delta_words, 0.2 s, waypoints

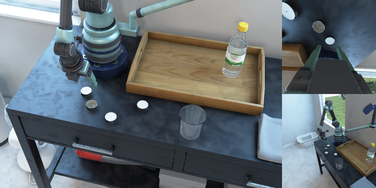R -180 852 848, 11 93 36, -96 0 29, 56. Camera 1673, 1 73 68, 100 -1 0

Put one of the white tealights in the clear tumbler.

R left 1 down 10 near 1 tipaway 0
